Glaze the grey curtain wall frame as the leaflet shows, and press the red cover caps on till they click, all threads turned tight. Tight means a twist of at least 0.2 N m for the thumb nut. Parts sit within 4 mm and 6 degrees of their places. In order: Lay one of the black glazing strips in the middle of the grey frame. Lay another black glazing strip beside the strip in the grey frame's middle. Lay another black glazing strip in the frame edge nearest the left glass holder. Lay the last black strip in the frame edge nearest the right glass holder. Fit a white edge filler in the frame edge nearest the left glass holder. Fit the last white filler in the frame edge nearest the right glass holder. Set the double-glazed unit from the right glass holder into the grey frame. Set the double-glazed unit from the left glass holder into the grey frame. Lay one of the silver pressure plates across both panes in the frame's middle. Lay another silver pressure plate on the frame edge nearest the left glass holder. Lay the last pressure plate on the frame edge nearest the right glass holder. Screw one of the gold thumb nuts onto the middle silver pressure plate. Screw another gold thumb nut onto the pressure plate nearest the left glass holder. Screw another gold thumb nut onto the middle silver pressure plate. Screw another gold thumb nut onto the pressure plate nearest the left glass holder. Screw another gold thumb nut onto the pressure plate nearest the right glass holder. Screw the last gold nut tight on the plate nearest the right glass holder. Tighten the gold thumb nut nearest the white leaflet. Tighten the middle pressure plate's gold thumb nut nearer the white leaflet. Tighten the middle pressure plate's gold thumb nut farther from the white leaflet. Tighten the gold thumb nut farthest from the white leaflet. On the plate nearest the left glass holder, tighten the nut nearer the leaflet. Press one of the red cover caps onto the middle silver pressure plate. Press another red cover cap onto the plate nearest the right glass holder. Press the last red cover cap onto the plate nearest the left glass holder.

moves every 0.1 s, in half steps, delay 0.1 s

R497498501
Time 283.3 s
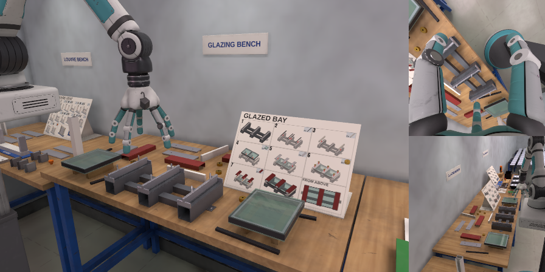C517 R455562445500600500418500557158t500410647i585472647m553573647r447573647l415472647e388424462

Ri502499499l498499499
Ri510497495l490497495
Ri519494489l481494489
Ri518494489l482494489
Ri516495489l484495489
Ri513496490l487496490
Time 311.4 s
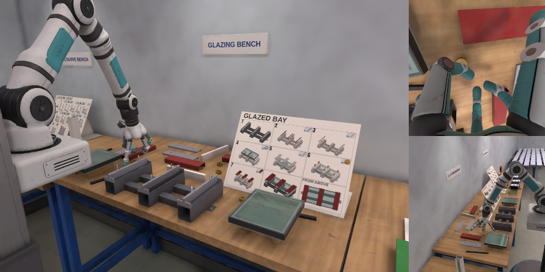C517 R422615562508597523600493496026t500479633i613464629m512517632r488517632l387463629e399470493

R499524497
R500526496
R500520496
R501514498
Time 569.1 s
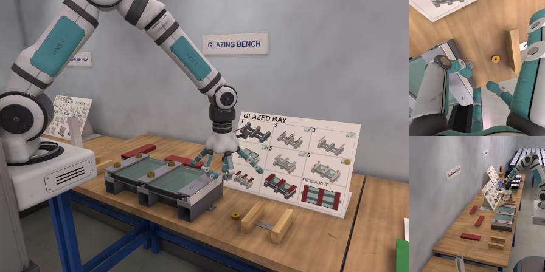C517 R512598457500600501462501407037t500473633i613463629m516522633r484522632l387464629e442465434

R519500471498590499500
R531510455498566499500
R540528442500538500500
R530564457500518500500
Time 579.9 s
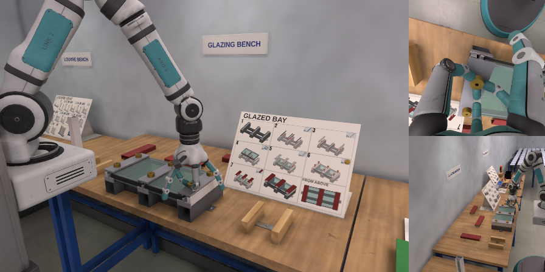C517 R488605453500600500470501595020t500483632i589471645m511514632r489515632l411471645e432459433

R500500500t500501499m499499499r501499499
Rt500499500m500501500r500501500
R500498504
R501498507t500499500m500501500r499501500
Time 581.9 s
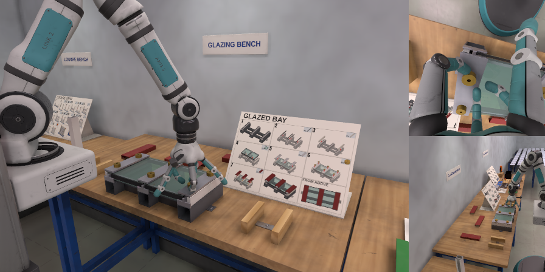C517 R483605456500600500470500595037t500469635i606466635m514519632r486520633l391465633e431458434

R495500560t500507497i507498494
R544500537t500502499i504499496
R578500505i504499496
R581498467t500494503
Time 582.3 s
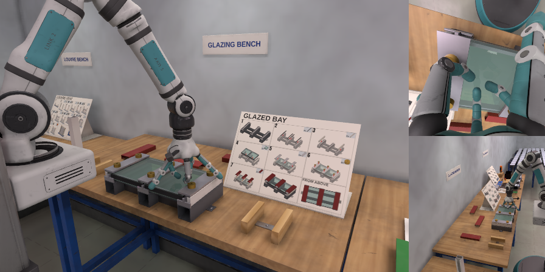C517 R483605466500600499471501596027t500484628i610464631m514519632r486520633l388464630e430459438

R547506432t500491505i502499498
R495500442t500496502l500500499
R453496472t500499501l499500499
R431498504t500501500i504499496
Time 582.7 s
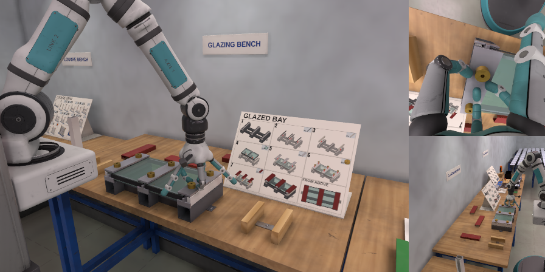C517 R490605456500600501470499595033t500475633i610464632m514519632r486520633l389464630e435461434

R428500524
R452502548t500508497
R495502560t500507497
R546500538t500502499
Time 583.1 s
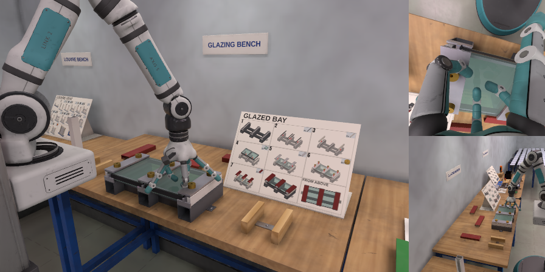C517 R479605463500600500470500595032t500475633i610464632m514519632r486520633l387463629e428458436

R578498505
R581498467t500494503
R545506433t500491505
R495500442t500496502
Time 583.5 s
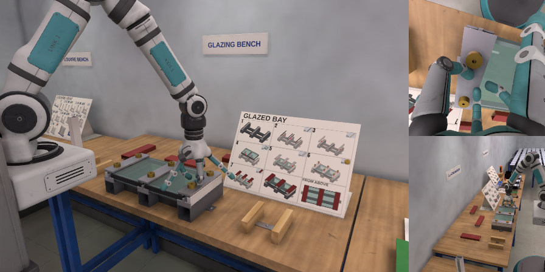C517 R492605462500600500470500595031t500477632i610464632m514519632r486520633l387463629e434461438

R456496472t500499501
R431498504t500501500
R427500526t500502499
R451504549t500508497
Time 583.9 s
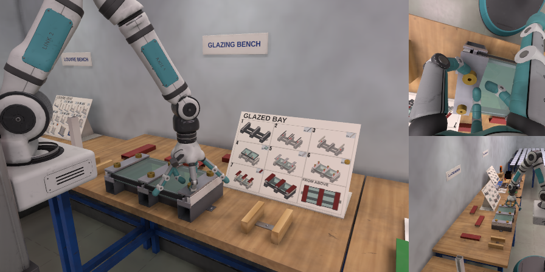C517 R483605456500600500470500595037t500468636i610464632m514519632r486520633l387463629e431459434

R495502560t500507497
R544500537t500502499
R578498505
R582498465t500494503
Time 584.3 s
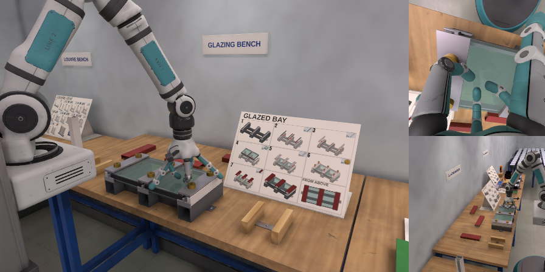C517 R483605467500600499471501596027t500483629i611464631m514519632r486520633l387463629e430459439

R545506431t500492504
R494500444
R453496472t500499500
R431498504
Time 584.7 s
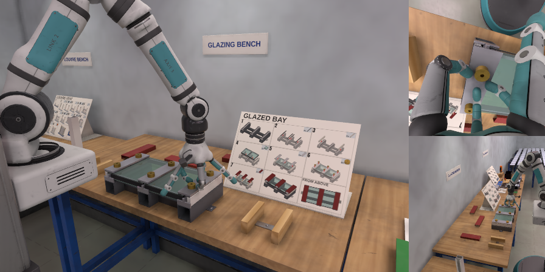C517 R490605456500600501470499595033t500475633i611464631m514519632r486520633l387463629e435461435

R428500524t500503499
R452502548t500509498
R495500560t500507498
R546500538t500502500
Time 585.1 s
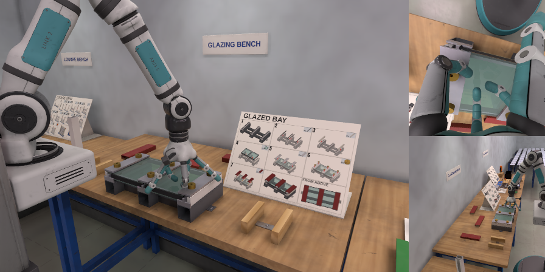C517 R479605463500600500470500595032t500476633i611464631m514519632r486520633l387463629e429458436

R578500505t500499500
R579500466
R545504433t500492504
R495498442t500497501
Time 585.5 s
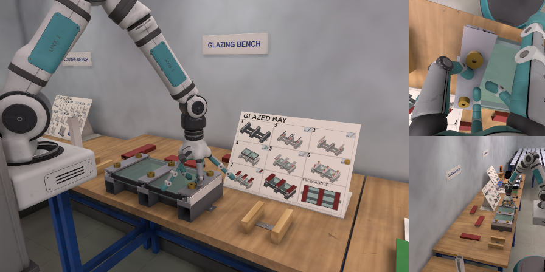C517 R492606462500600500470500595032t500476632i611464631m514519632r486519633l387463629e435461438

R454498471t500499500
R431498504
R427500522t500502499
R447502521t500509498
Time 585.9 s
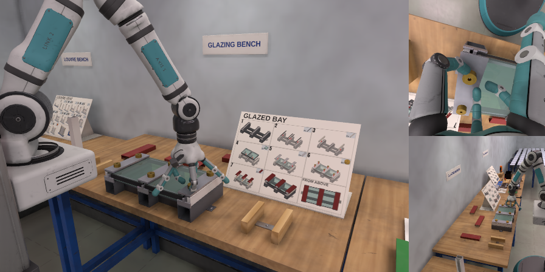C517 R483605456500600500470500595037t500468635i611464631m514519632r486520633l387463629e431459434

R480500513t500507498
Rt500502500
hold
Rt500499500
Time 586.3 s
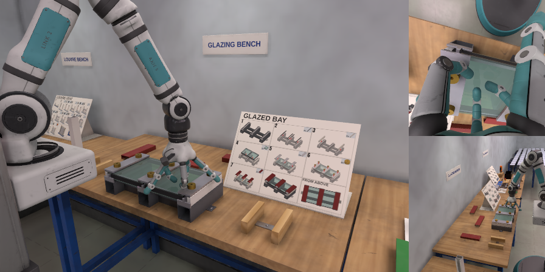C517 R478605459500600500470500595031t500477633i611464631m514519632r486520633l387463629e428457435

hold
R500500513
R506500538
R528498543
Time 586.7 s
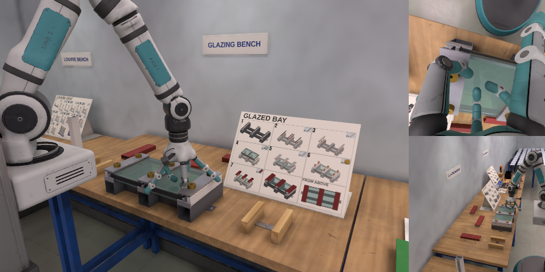C517 R479605461500600500470500595032t500476633i611464631m514519632r486520633l387463629e428458436

R563498522
R582498487t500498501
R568504444t500493504
R519504434t500494503
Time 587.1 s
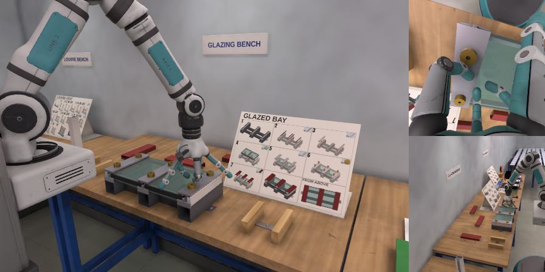C517 R490605464500600500470500595031t500478632i611464631m514519632r486520633l387463629e433461438

R472498457t500499501
R441498489
R426498515
R433502536t500505498
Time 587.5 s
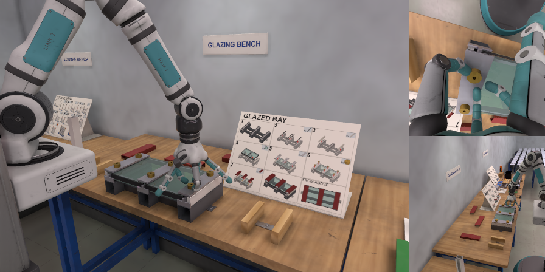C517 R486605456501600501470500595037t500468635i611464631m514519632r486519633l387463629e432459434

R465504558t500511496
R516502553t500506497
R564500523t500502499
R577498502t500498501
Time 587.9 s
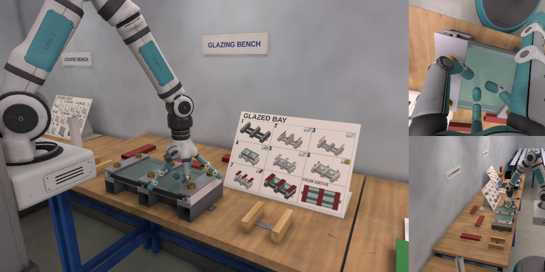C517 R481605466500600499470501596029t500480630i611464631m514519632r486519633l387463629e430459438

R548502493t500493504
R520502478
R516498450
R517496444
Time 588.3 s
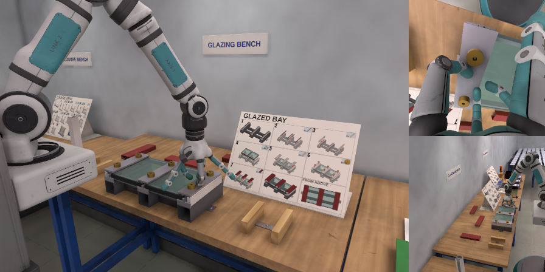C517 R491606463500600500470500595032t500476633i611464631m514519632r486519633l387463629e435462438

R510498467
hold
hold
R498498499
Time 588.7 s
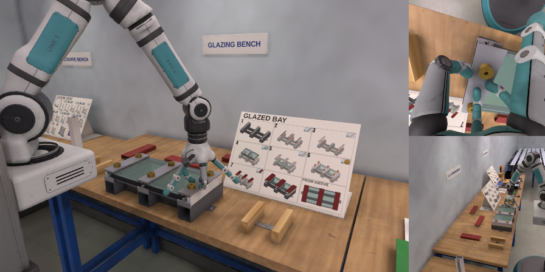C517 R493605457500600500470500595032t500475633i611464631m514519632r486519633l387463629e436462435

hold
hold
R500484500t500499500m501502501r499502500
R497472496
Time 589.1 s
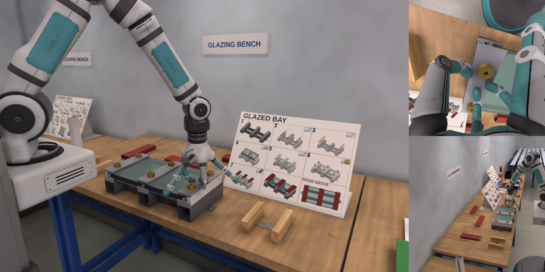C517 R493605457500600500470500595032t500475633i611464631m514519632r486519633l387463629e436461435

R481478484
R466494474
R469510476
R483520485
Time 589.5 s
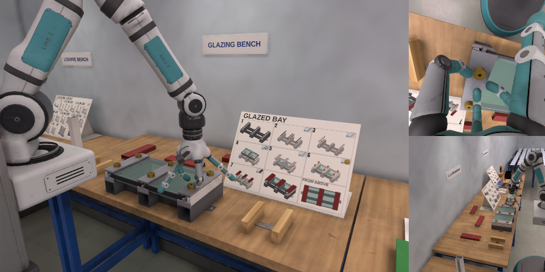C517 R489602454500600500470500595036t500474633i611464631m515521633r485521633l387463629e431459433

R492516494
hold
hold
hold
Rt500504500i502499498m498497500r502497500
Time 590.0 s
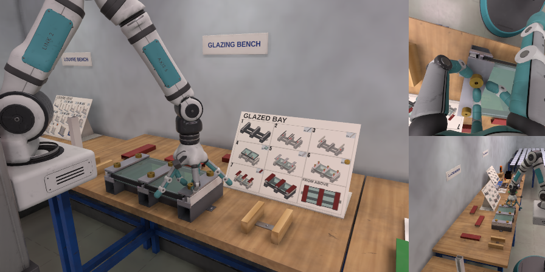C517 R487605453500600500470500595036t500474633i611464631m515521633r485521633l387463629e432459433

Rt500505500m497495500r503496500
R499500497t500505500r503496500
Rt500505500m497495500r503495500
Rt500504500m497495500r503495500
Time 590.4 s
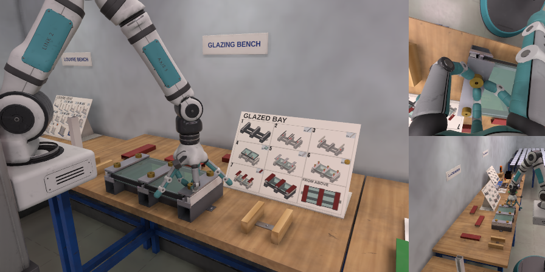C517 R487605453500600500470500595026t500479633i612464630m513517633r487518633l387463629e432459433

Rt500504500m496496500r503495500
Rt500499499m496495499r500500499
Rt500507494i499500500m495494494r505494494l502501502
Rt500515488i497501502m492489489r509488489l506502505
R501498498500502500500t500517487i494502505m491488487r510487488
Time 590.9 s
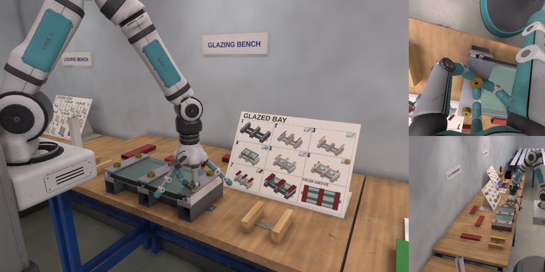C517 R487605453500600500470500595021t500481633i611464631m510514634r489515633l387464629e432459433

R501496498500506500500t500514490i494502505m492490490r508489491l506502505
R500496500500508500500t500515488i496501503m491488488r509487489l506502505
R498496499501512498500i497501502l506502505
R498496499501516498500t500513490m491489490r507488491l506502504
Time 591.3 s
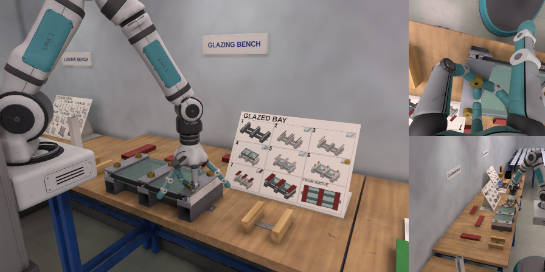C517 R487605453500600500473500596019t500482632i602467639m511513633r490515632l394466635e433459433

R498496499500518500500l506502504
R498496499500522500500t500515488m489488488r508487489l507502504
R499498497500526500500t500517486i503499498m488487486r509486487l507502504
R499498497500532500500t500519484i503499498m487486484r510484486l507502504
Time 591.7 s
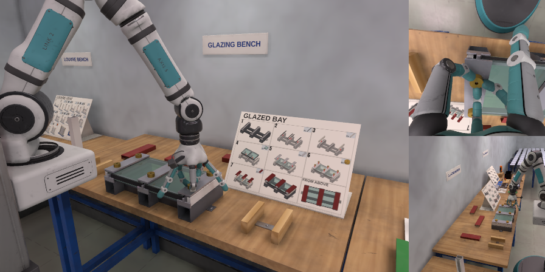C517 R488605453500600500486500599019t500482632i597469642m511513633r490515632l401468640e432459433

R498496499500540500500l507502504
R498496499500546500500
R498498499500554500500l504501502
R498498499500562500500
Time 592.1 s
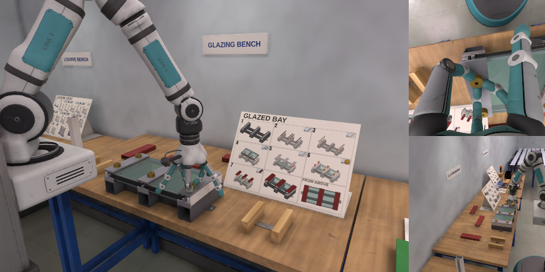C517 R488605453500600500514500599019t500483632i598468641m512513633r491515633l409471644e432459433

R498498499500566500500
R496498498501570498500
R496498498501570498500m485486483r507483486
R496498500500570500500
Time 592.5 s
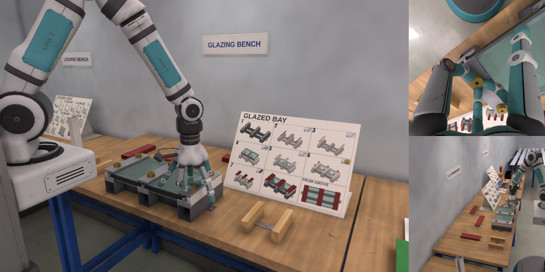C517 R488605453500600500558500582019t500482632i598468641m514513633r492515632l411471645e432459433

R496498500500566500500
R495498502500562500500m481487482r505483487
R495498502500558500500
R497498501500554500500
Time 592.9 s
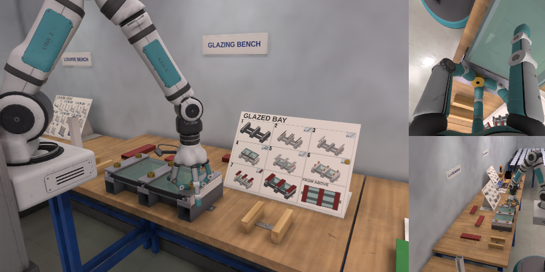C517 R488605452500600500588500547020t500482633i598468641m516512633r494516632l411471645e432459432

R497498501500548500500m478489482r503481486
R498498499500538500500
R499498497500526500500t501518484m478491482r503478486
hold
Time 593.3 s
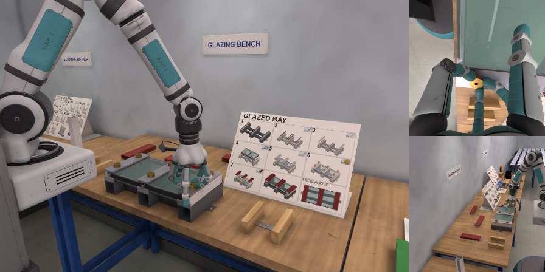C517 R487605453501600500599499515020t500483632i598468641m516509633r494519632l411471645e432459433

hold
R500498496502502501500t501518484m478494482r502476485
hold
hold
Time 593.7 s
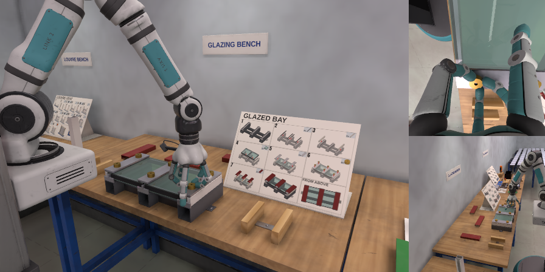C517 R487605453501600500599499510019t500483632i598468641m514509633r494519632l411471645e432459433

R498498495t501510493i501500499m490494493r503488493
R498496495t500500499i501500500m502498501r501500500
Rt500499500r500501500
R500492496m502499500r499501500
R501474498500498500500t500499500m501500499r498501500
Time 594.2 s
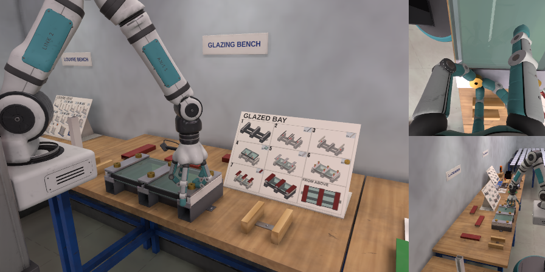C517 R488605453501600500600499510021t500482633i597469642m514511634r494519633l411471645e432459433

R504458506500490500500i499500501r498501500
R514464522500462500500t500495499i503499498m503505499r496503500l494498497
R525480539500432500500t500493500i509497494m503509500r493504500l487496492
R529494545500414500500i511496491m501509500r493502500l485495491
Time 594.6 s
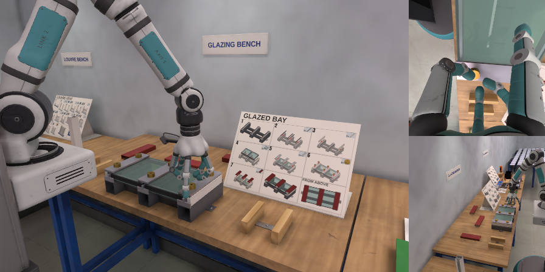C517 R489598455501600500598499522024t500480633i598468641m515511633r492520633l410471645e428457432

R526498542500408500500i510497492r495500500l486495490
R523498538500406500500i507498494m499503500l488496491
R523498536500406500500i507498494l491497493
R523500536500406500500i504499496l494498495
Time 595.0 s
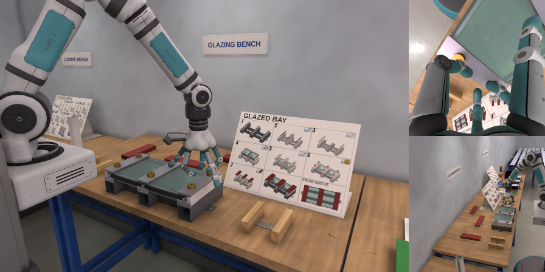C517 R495597464500600500564500577035t500474633i608465633m516520633r485522633l394465634e432460436

R523500538500406500500i502499498
R525506539500408500500i501499498l499500499
R524514537502416501500i503499497
R514530522502440501500
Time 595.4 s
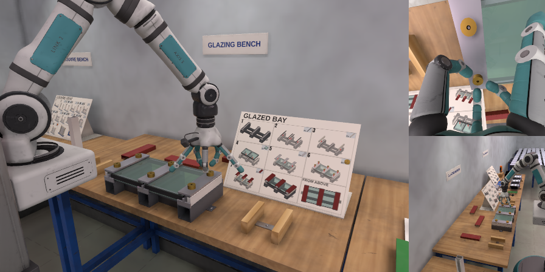C517 R500598473500600500500500600036t500474633i611464631m516520633r485522633l388463630e436463440

R504538506501468498500
R498526499501488498500
R499508497
hold
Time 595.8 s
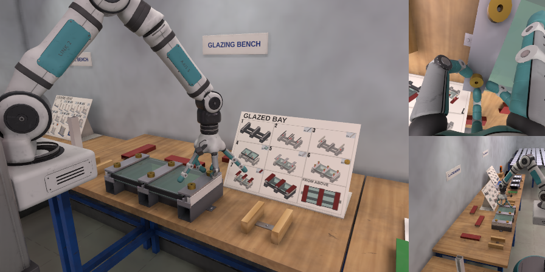C517 R502605476500600500470500595036t500474633i611464630m516520633r485522633l388463629e441467444

R499498497500500500500
R498498499t500502500i501499499m498499500r501498500
Rt500505500m497496500r502496500
Rt500505500m497496500
Rt500505500i501500499m497496500r503496500
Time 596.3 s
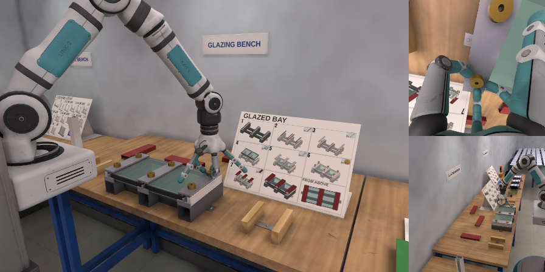C517 R502605476500600500470500595033t500476633i612463630m514520633r486520633l388463629e441467444

Rt500505500m497496500r503496500
Rt500505500m497496500r503496500
Rt500500499m497496500r503496500
Rt500501499m499499499r500499499
